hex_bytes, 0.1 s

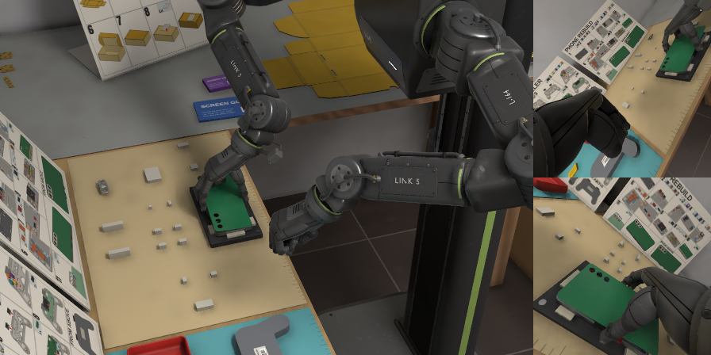R -87 1050 1284, 1 100 -5, -97 0 -26, 70, tips 12 -5 105, 20 81 105, 5 76 104, -8 36 48, -18 36 43. L 38 958 1037, 0 100 0, 100 0 -9, 0, tips 18 -37 67, 14 -41 105, 5 -37 63, -9 -33 56, -19 -32 50. Base. Camera 1084, 0 61 79, 100 0 0

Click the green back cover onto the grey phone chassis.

8008008008008008001A980080080080080080080080E802800800800800800800800800800800800800FFF800800800800800800800800800800800800800800800800800800
